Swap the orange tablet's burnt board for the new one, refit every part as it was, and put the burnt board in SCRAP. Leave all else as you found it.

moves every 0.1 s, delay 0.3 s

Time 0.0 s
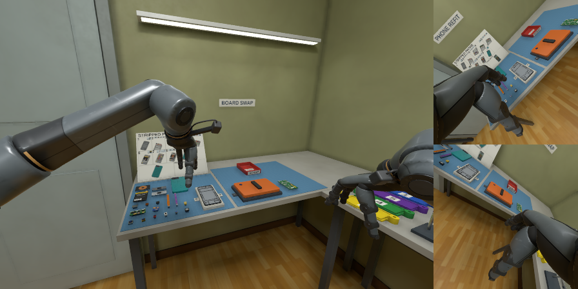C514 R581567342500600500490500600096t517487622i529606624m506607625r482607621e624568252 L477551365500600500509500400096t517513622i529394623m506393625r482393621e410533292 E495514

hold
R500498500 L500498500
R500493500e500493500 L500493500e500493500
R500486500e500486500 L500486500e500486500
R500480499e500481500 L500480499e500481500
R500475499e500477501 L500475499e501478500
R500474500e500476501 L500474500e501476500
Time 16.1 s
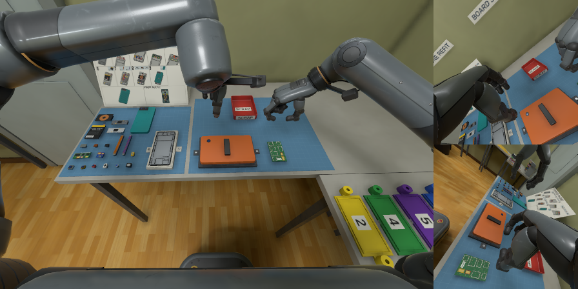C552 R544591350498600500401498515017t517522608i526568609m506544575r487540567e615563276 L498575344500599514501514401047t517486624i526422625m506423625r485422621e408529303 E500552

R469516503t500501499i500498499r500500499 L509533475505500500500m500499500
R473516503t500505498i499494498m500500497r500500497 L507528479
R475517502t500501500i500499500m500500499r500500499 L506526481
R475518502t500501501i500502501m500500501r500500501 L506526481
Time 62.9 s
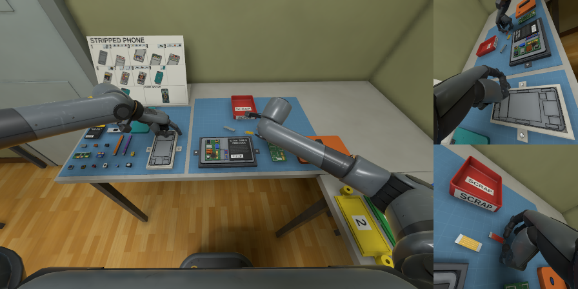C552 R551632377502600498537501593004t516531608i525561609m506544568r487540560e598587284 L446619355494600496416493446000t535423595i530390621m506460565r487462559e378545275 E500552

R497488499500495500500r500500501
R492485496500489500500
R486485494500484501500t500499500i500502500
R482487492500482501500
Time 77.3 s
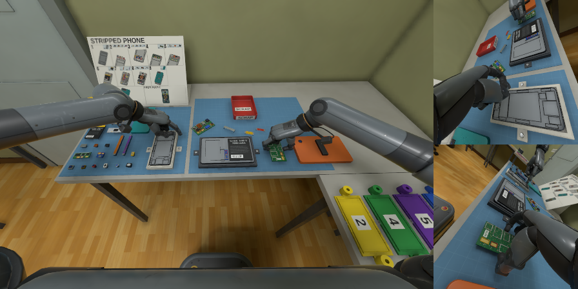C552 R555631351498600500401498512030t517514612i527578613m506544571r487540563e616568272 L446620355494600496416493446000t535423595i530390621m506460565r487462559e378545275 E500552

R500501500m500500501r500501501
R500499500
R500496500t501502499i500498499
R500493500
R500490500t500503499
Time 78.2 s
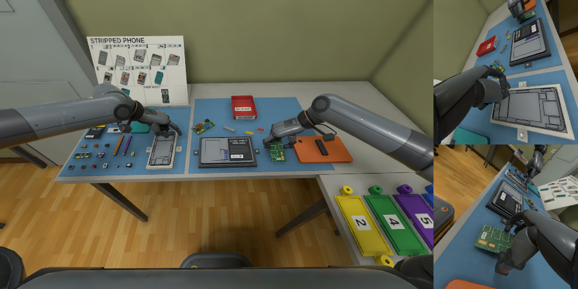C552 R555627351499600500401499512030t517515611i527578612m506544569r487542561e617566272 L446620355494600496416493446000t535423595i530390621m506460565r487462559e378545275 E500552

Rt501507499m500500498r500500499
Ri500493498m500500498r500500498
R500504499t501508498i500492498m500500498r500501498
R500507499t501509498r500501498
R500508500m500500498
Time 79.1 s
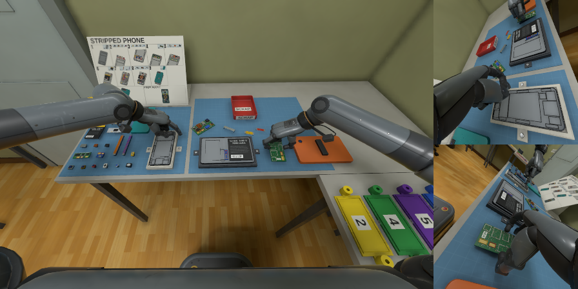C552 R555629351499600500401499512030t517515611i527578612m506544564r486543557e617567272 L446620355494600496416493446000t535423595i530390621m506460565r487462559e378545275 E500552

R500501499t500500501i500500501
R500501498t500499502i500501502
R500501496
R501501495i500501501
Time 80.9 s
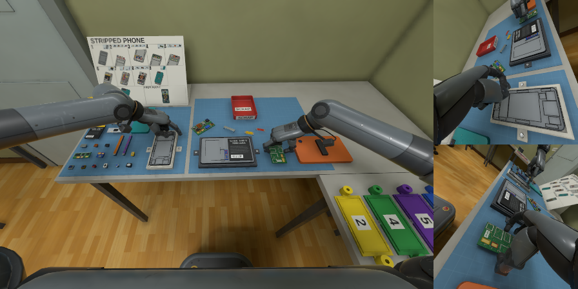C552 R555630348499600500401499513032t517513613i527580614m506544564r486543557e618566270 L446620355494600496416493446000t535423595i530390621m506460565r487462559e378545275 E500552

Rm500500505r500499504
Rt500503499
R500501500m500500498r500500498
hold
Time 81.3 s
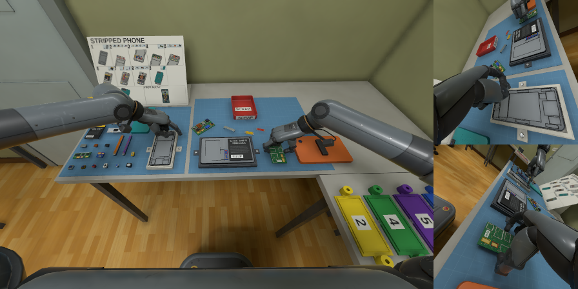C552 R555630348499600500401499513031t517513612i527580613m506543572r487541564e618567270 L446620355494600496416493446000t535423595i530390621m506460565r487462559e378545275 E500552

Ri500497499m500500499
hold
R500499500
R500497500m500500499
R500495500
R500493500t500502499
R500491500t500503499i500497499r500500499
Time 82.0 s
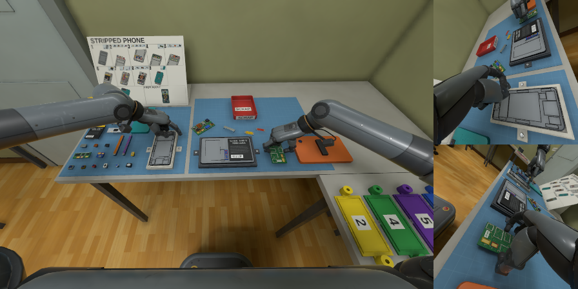C552 R555630348499600500401499513029t517515611i527578613m506543570r487541563e618567270 L446620355494600496416493446000t535423595i530390621m506460565r487462559e378545275 E500552

R500491500m500500499r500501498
R500494500t501504499i500496499m500501498
Rt501505499i500495499r500501498
Rt501506499i500494498m500500498
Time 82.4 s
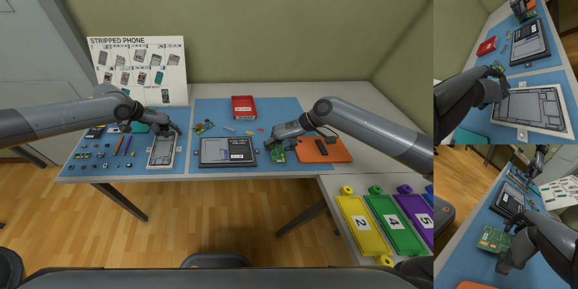C552 R555627348500600500401500513029t517515611i527578613m506543570r487541562e618565270 L446620355494600496416493446000t535423595i530390621m506460565r487462559e378545275 E500552

Rt501507499i500493498m500500498
Rr500500499
R499503500t501508499i500492498
R500506500t501509498i499491497m500500499r500500499
R500506499t501510498r500500499
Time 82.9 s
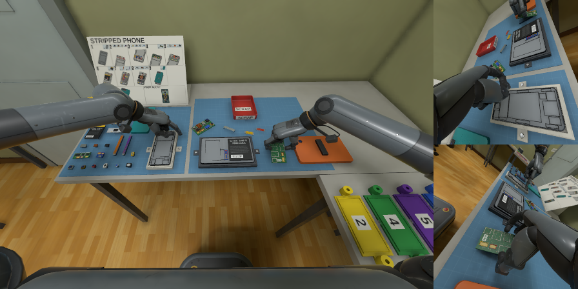C552 R555626348499600500401499513029t517515611i527578613m506544566r487542560e618565269 L446620355494600496416493446000t535423595i530390621m506460565r487462559e378545275 E500552

R500505499i499490497m500500499r500501499
R500504500
R500504500t501508499i499492498r500500499
Rt501503499i500497499r500499500
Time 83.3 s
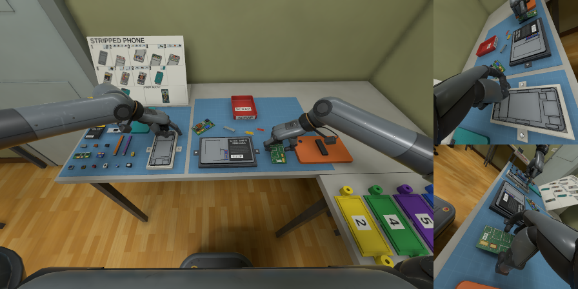C552 R555628348499600500401499513029t517515611i527578613m506544565r487542558e618566269 L446620355494600496416493446000t535423595i530390621m506460565r487462559e378545275 E500552

Rt500500501i500501501
R500500500t500498502i500502502
Ri500502503
Rt500497502i500502502m500499504r500499504
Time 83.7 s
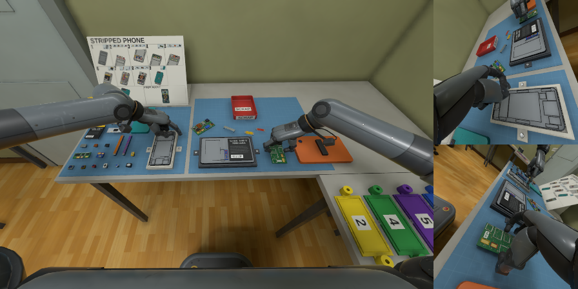C552 R555630348499600500401499513029t517515611i527578613m506544565r487542558e618566270 L446620355494600496416493446000t535423595i530390621m506460565r487462559e378545275 E500552

Rt500500497i500499496m500500510r500499509
R500498500t501502495i500498494m500500509r500499508
R500496501t500501497i500500498
R500496502t500503499i500498500m500500501r500500501
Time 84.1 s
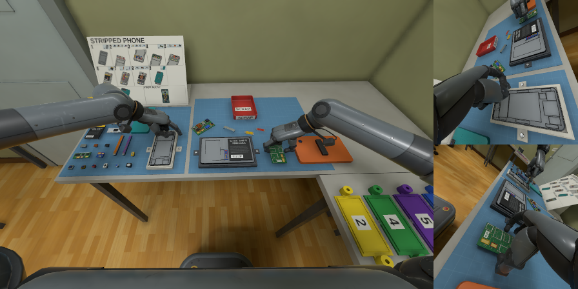C552 R555630348499600500401499513033t517513613i527580615m506543567r487541560e618566270 L446620355494600496416493446000t535423595i530390621m506460565r487462559e378545275 E500552

R499498503t500501498i500499498
Rt501503500i500496499r500500499
R500500501t501507499i500493498m500500497r500500497
Rt500499499i500501499m500500501r500500501
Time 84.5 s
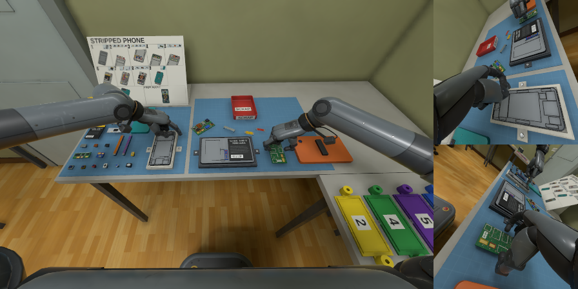C552 R555628349499600500401499513030t517515609i527579611m506544575r487540567e618566270 L446620355494600496416493446000t535423595i530390621m506460565r487462559e378545275 E500552

Rm500500501r500500501
hold
hold
R500501500500501501500t500497502i500503502
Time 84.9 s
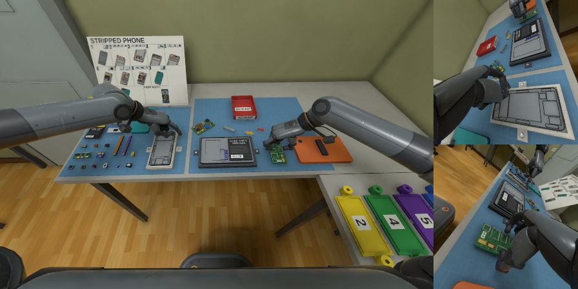C552 R555628349499600500401499513025t518518608i527575609m506544574r487540566e617566270 L446620355494600496416493446000t535423595i530390621m506460565r487462559e378545275 E500552

hold
R501501500t500498502
R501501500500501500500i500500501
hold
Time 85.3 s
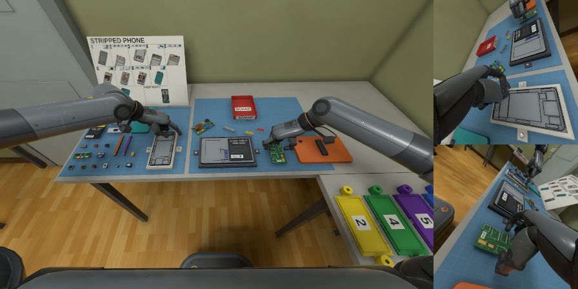C552 R555629349499600500401499514031t517514609i527579610m506544575r487540566e617566270 L446620355494600496416493446000t535423595i530390621m506460565r487462559e378545275 E500552

Rt500501499i500499500
R500502500t500504500i500496499
R500503500t500501498i500499498
Rt500504499i500496499m500500499
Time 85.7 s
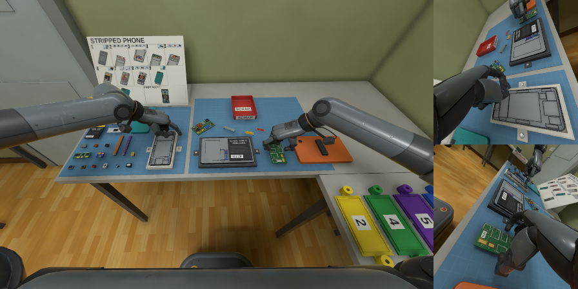C552 R555629349498600500401498515032t517513610i527580611m506544575r487540566e618567270 L446620355494600496416493446000t535423595i530390621m506460565r487462559e378545275 E500552

Rt500499500i500501500m500500501
Rt500499500i500501500m500500501
Ri500502499
Rt500499499
hold
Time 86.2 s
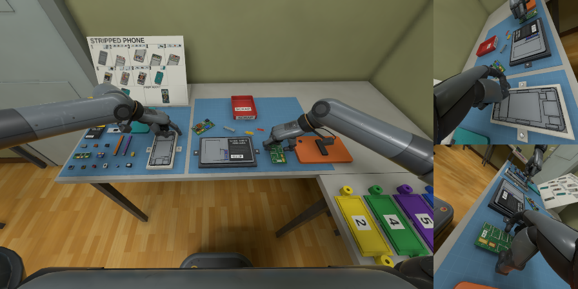C552 R555630349498600500401499515029t517515609i527577610m506544575r487540566e617567270 L446620355494600496416493446000t535423595i530390621m506460565r487462559e378545275 E500552

hold
R500502500
R500503500500499500500
R500504499
R499503499
hold
R500503500
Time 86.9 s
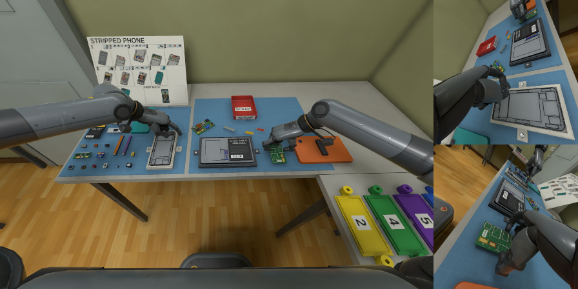C552 R555630349499600500401499514030t517515608i527578609m506544575r487540566e617567270 L446620355494600496416493446000t535423595i530390621m506460565r487462559e378545275 E500552

Rt500503500i500497500
Rt500505500i500495500
R499503499
Ri500501500
Ri500496499m500500499
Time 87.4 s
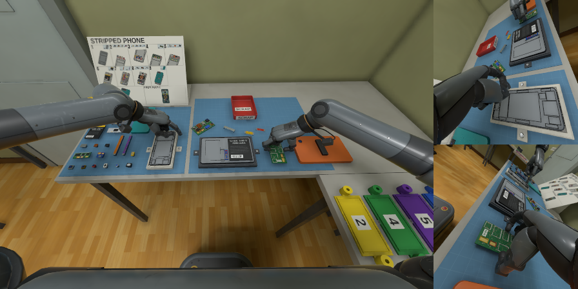C552 R555631350499600500401499514029t517515608i527578609m506544575r487540566e617568271 L446620355494600496416493446000t535423595i530390621m506460565r487462559e378545275 E500552

Rt501508499i500491498m500500497r500500497
Rt501511498i499488496
Rm500500497r500500497
Rt501512497i499488496m500500497r500500497
Rm500500497r500500497
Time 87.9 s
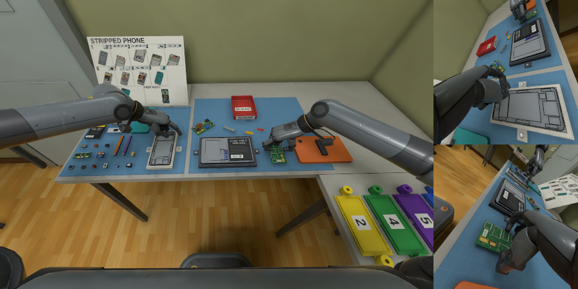C552 R555631350499600500401499514026t517517608i527577609m506544575r487540566e617568270 L446620355494600496416493446000t535423595i530390621m506460565r487462559e378545275 E500552

Rm500500497r500500497
hold
R500501500m500500497r500501497e501497500
R500499500
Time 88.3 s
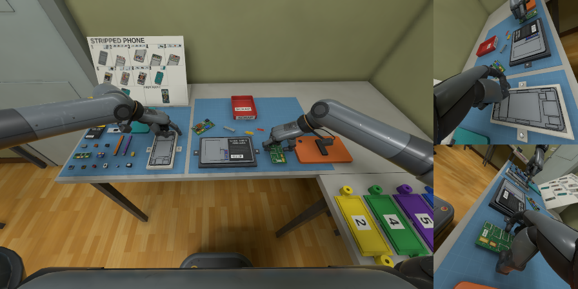C552 R555631349499600500401499514026t517517608i527577609m506544570r487540561e617568270 L446620355494600496416493446000t535423595i530390621m506460565r487462559e378545275 E500552

R500497500i499487496m500500497
R500494500m500500497r500501499
R500491500
R499490500
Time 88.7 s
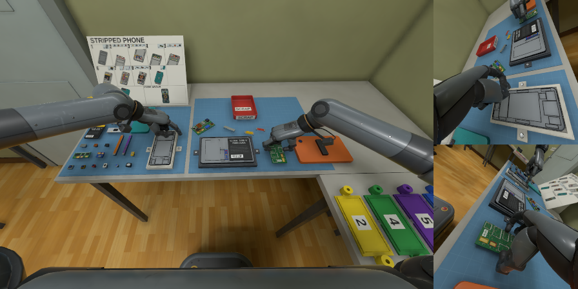C552 R555630349499600500401499514026t517517608i527577609m506544567r487541558e617566271 L446619355494600496416493446000t535423595i530390621m506460565r487462559e378545275 E500552

R499494500
R500498500
hold
hold
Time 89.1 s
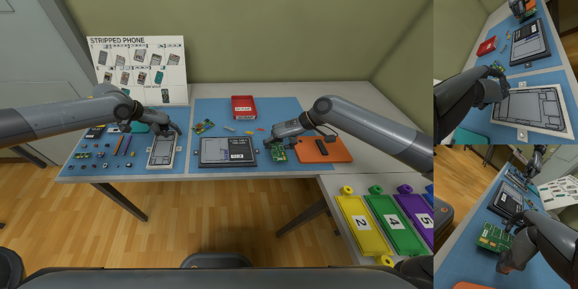C552 R555627349499600500401499514026t517517608i527577609m506544564r487542557e618565270 L446619355494600496416493446000t535423595i530390621m506460565r487462559e378545275 E500552

R494495500
R487489500
R474487501
R462489501
R453491501
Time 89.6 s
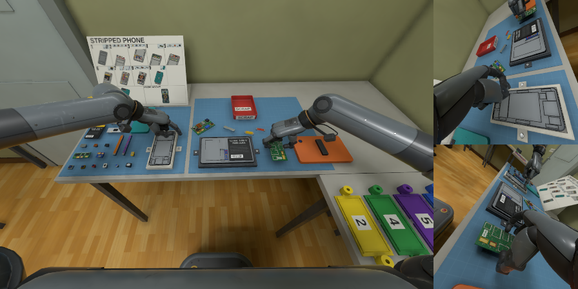C552 R554626349498600500401499514026t517517608i527577609m506544564r487542557e618565271 L446619355494600496416493446000t535423595i530390621m506460565r487462559e378545275 E500552

R450493501
R449496501e482507525
R449498501499499501500
R449500501
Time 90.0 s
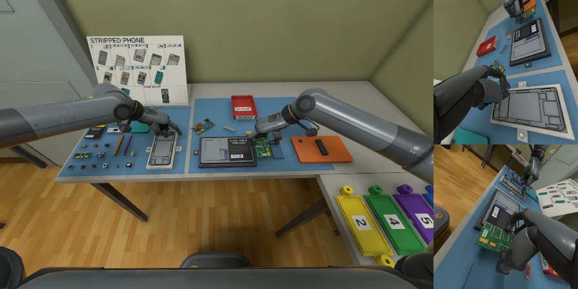C552 R536621350499600499401499514026t517517608i527577609m506544564r487542557e614567276 L446619355494600496416493446000t535423595i530390621m506460565r487462559e378545275 E500552

R449501501
R450503501
R453505501500500500500
R462508501
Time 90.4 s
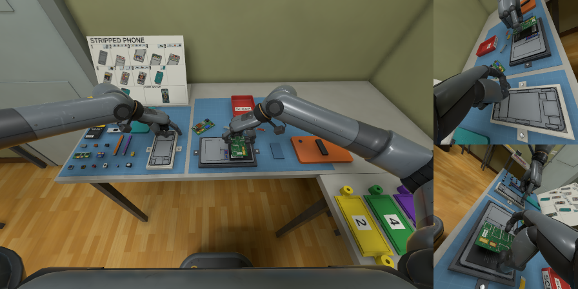C552 R514620350498600498401498513026t517517608i527577609m506544564r487542557e605571287 L446619355494600496416493446000t535423595i530390621m506460565r487462559e378545275 E500552

R472510500
R485510500
R495509500
hold
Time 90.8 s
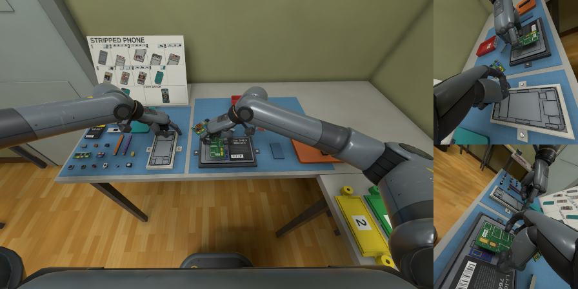C552 R496623350499600497401499513026t517517608i527577609m506544564r487542557e593576296 L446619355494600496416493446000t535423595i530390621m506460565r487462559e378545275 E500552

hold
R501500500
Rt503512497m500501500r500501499
R500500500
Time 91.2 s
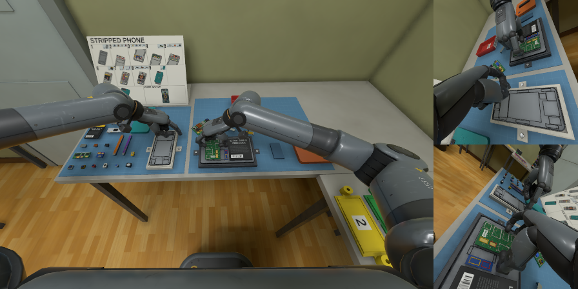C552 R493626350498600498401498513026t517517608i527577609m506544564r487542557e589578298 L446619355494600496416493446000t535423595i530390621m506460565r487462559e378545275 E500552

R500501500
R500502500
R500502500
R500502500
R500502500
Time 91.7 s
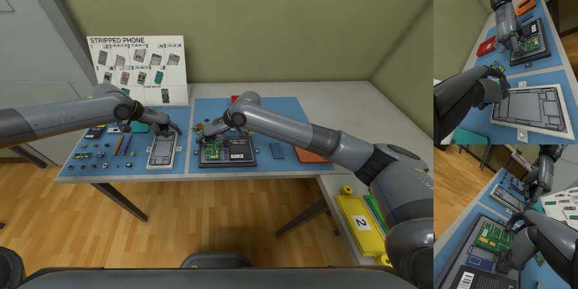C552 R493626350498600498401498513027t518517608i527576609m506545564r486543556e590578297 L446619355494600496416493446000t535423595i530390621m506460565r487462559e378545275 E500552

R500502499
hold
hold
R501498500
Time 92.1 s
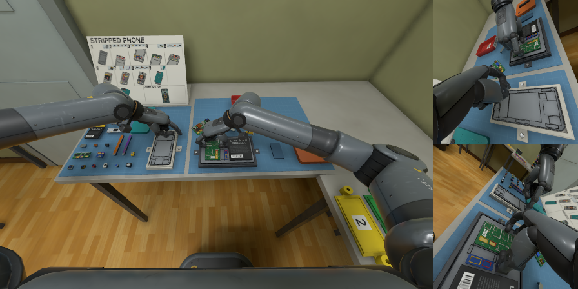C552 R493627351498600498401498513027t518517608i527576609m506545564r486543556e589579297 L446619355494600496416493446000t535423595i530390621m506460565r487462559e378545275 E500552

R500496500
R500497500501499499500
R500500500502498499500
R500501500501498499500
R500502500
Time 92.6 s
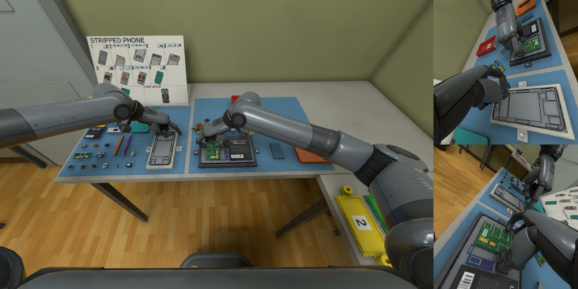C552 R493627350498600498401498513027t518517608i527576609m506545564r486543556e590578297 L446619355494600496416493446000t535423595i530390621m506460565r487462559e378545275 E500552

R500502500
R500502500
hold
hold
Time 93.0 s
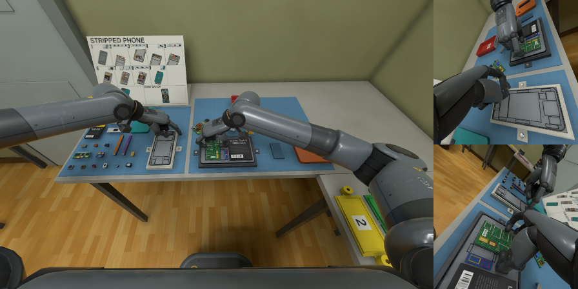C552 R493627351500600499401500511027t518517608i527576609m506545564r486543556e589578298 L446619355494600496416493446000t535423595i530390621m506460565r487462559e378545275 E500552

R500503500
R501505500
R501505499
hold
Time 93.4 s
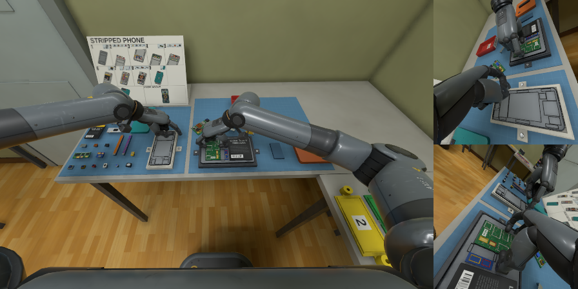C552 R493627351500600499401500511027t518517608i527576609m506545564r486543556e589578298 L446619355494600496416493446000t535423595i530390621m506460565r487462559e378545275 E500552

hold
R501503500
R501501500t501509498i499490497
Rt500503499i500497499
Rt500499500i500501500
Rt500499500i500502500
Rt500498501i500503502
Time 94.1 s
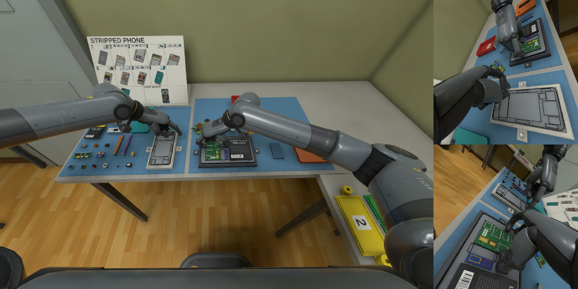C552 R493627351499600499401499511027t518517608i527576609m506545564r486543556e589579298 L446619355494600496416493446000t535423595i530390621m506460565r487462559e378545275 E500552

Rt500497501i500503503
Ri500503503
hold
R500501500i500504502
R501497501500501500500i500504502
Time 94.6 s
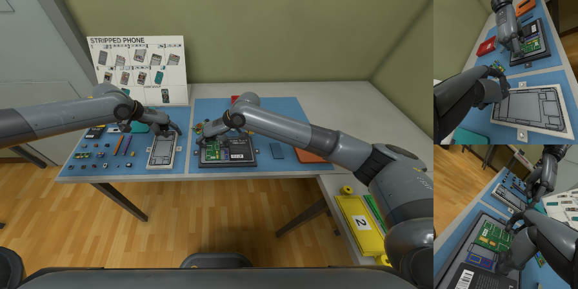C552 R493627351499600499401499511030t518515609i527578610m506545564r486543556e589578298 L446619355494600496416493446000t535423595i530390621m506460565r487462559e378545275 E500552

R504492502t500502499i500499499m500499511r500497511
R514489508500502500500t500503500i500496499r500497510
R524489513500504500500t500507499i499492497m500500505r500499505
R534492518500505500500t500501499i500499498m500500503r500500502e516489493
R542494523500506500500t500503499i500497498m500500501
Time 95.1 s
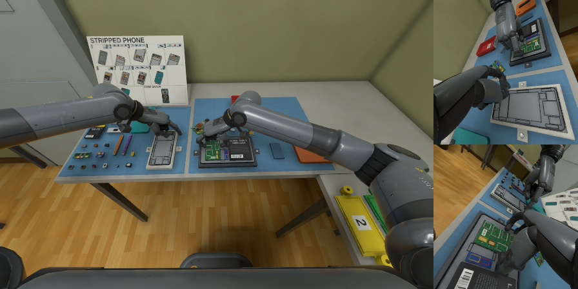C552 R494626351499600499401499512032t517514609i527581612m506545564r486543557e590578297 L446619355494600496416493446000t535423595i530390621m506460565r487462559e378545275 E500552

R545497525500506500500t500497500i500502500m500500502r500500502
R544500524500506500500t500498500
R544501523500506500500
R544502523500507500500
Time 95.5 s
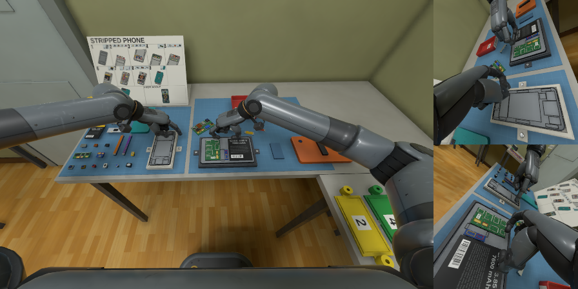C552 R508622359499600499402499519024t518518607i527575608m506543574r487540566e596574295 L446619355494600496416493446000t535423595i530390621m506460565r487462559e378545275 E500552

R544505524501507500500
R543508523501506499500
R537511520500505499500
R530514516500505500500
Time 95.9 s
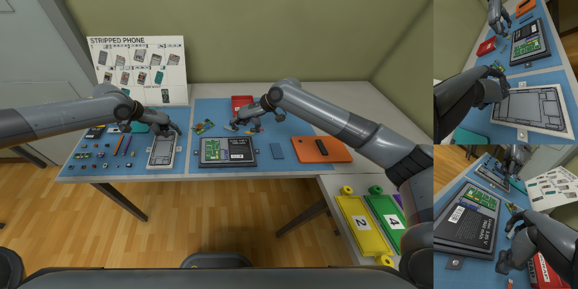C552 R527622369498600499404498528026t517517607i527576609m506544575r487540567e601572291 L446620355494600496416493446000t535423595i530390621m506460565r487462559e378545275 E500552

R519514510e499501501
R509512505
R502506501500501499500
hold
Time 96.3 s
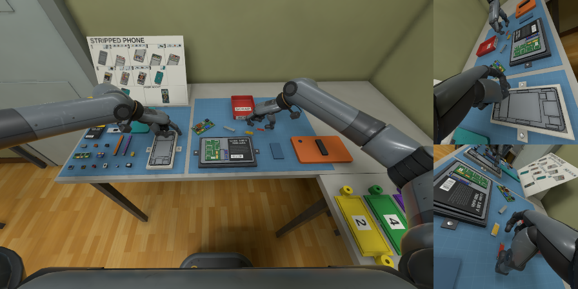C552 R543627378498600500407498536027t517517607i527576609m506544575r487540567e601573290 L446620355494600496416493446000t535423595i530390621m506460565r487462559e378545275 E500552

R500500500
hold
hold
R499503500
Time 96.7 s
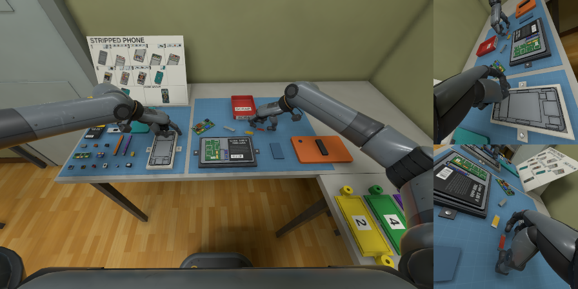C552 R545630379499600500407499538027t517517607i527576609m506544575r487540567e601573291 L446619355494600496416493446000t535423595i530390621m506460565r487462559e378545274 E500552

R498506500501501500500
R498508500
R499507500
hold
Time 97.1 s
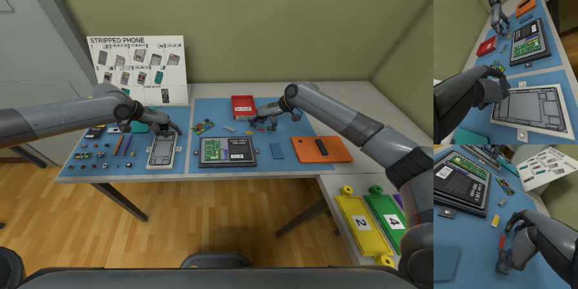C552 R545631380499600500407499538027t517517607i527576609m506544575r487540567e601573291 L446619355494600496416493446000t535423595i530390621m506460565r487462559e378545275 E500552

hold
hold
R501500499
R501499499t500503501i500498501
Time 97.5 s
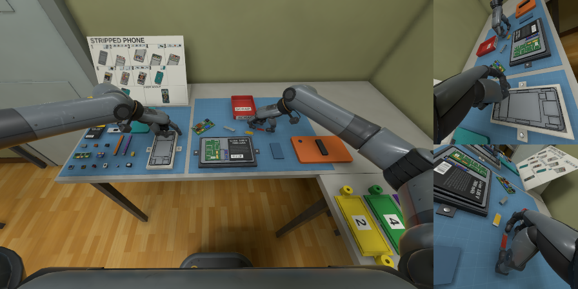C552 R545633380499600501408499539027t518517607i527576609m506544575r487540567e600574291 L446619355494600496416493446000t535423595i530390621m506460565r487462559e378545275 E500552

R500498499t500505500i500495500
hold
Rt500503500i500495500
Rt500501500i500498500
